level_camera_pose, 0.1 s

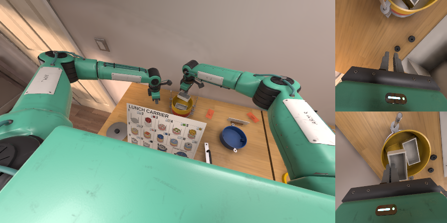R 125 595 526, 0 100 0, -56 0 -83, 2. L -75 607 472, 0 100 0, 13 0 -99, 13. Base. Camera 739, 0 84 54, 100 0 0
R531649382500600500444500417002 L481652368500600500513500401013 B500500500

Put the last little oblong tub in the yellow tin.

R531650382500600500456500410000
